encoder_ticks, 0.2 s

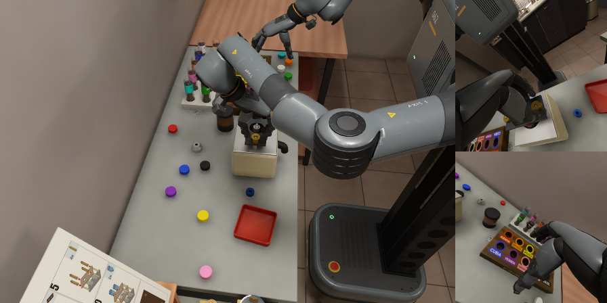R joints 45 100 -68 141 38 -51 79, 489 -261 996, 0 0 -100, 100 -1 0, 96, tips 17 -13 122, 29 106 123, 6 107 125, -18 107 121. L joints 76 44 -71 86 120 -100 -108, 507 95 989, 0 1 -100, 97 24 1, 30, tips 17 -24 124, 26 -70 124, 6 -70 125, -13 -40 67. Torso joints 701. Base. Camera 472 717 1642, 12 -64 -76, -99 -16 -2
2565,3184,1276,3648,2486,1471,2942,96,17,-13,122,29,106,123,6,107,125,-18,107,121,2912,2552,1243,3022,3419,908,824,30,17,-24,124,26,-70,124,6,-70,125,-13,-40,67,701,0,0,2048

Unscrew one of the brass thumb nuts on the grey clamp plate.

2565,3184,1276,3649,2486,1471,2942,96,17,-13,122,29,106,124,6,107,125,-18,107,121,2902,2544,1239,3017,3407,916,818,30,16,-23,123,25,-70,124,6,-70,125,-13,-40,67,701,0,0,2048
